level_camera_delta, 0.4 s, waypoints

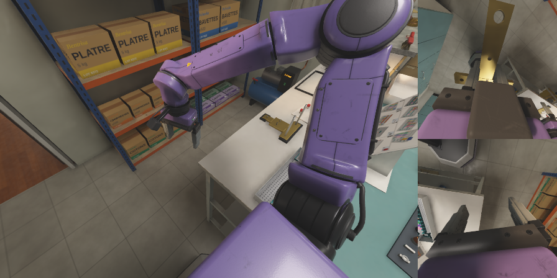R -86 414 365, -1 100 -1, -91 0 42, 90. L -547 285 78, 0 100 0, 33 0 94, 34. Base. Head -40 49. Camera 601, 0 75 66, 100 0 0

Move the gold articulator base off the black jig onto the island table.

R598529586501572499500 L500499500500500500492 E500500
